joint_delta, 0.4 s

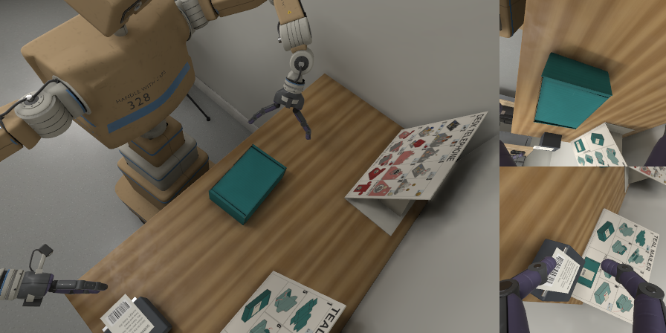R joints 100 105 -90 100 -46 34 64, 397 -498 994, 69 51 -51, 40 32 86, 53, tips 0 -40 146, 0 30 147. L joints 125 32 -119 90 -48 32 3, 484 161 983, 13 -44 -89, 92 39 -5, 126, tips 0 98 130, 0 -97 132. Torso joints 427. Base. Camera 673 -370 1755, -21 42 -88, 80 59 8

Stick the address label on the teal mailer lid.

R463482495340493617408482t500512498i500487497 L540539526602444405764500i500500500 B500500500
